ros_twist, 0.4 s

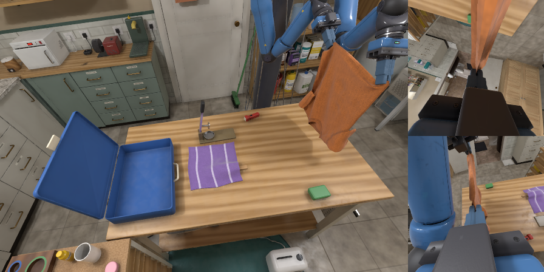R 416 4 444, 84 -1 -55, -1 -100 1, 3. L 700 6 448, 64 -17 -75, 7 98 -17, 3. Base. Camera 1151 -608 837, -66 3 -75, 14 99 -8

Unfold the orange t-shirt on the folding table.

right_twist: {linear: {x: 0.000, y: 0.000, z: 0.000}, angular: {x: 0.00, y: 0.00, z: 0.00}}
right_gripper: {position: 0.001}
left_twist: {linear: {x: 0.000, y: 0.000, z: 0.000}, angular: {x: 0.00, y: 0.00, z: 0.00}}
left_gripper: {position: 0.001}
cmd_vel: {linear: {x: 0.000, y: 0.043}, angular: {z: 0.000}}
